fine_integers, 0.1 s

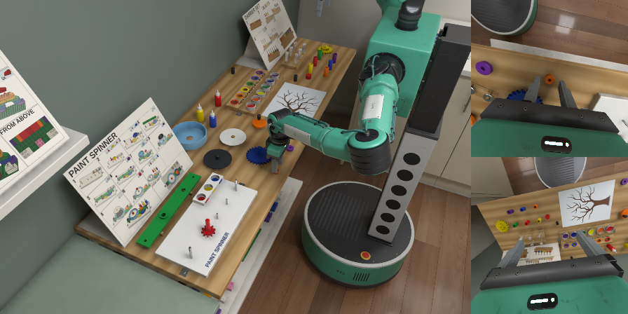R 408 -191 359, 0 0 -100, 0 100 0, 110. L 326 474 37, 0 0 -100, -1 100 0, 39. Base. Camera -9 1470 1050, 33 -65 -68, -89 -45 0
40804,-19083,35939,0,-31396,27,11000,32556,47365,3672,140,-31402,-4,3870,0,0,0

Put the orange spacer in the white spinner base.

40788,-19116,35938,-1,-31391,17,11000,32493,47400,2357,157,-31413,-16,3870,9,0,4
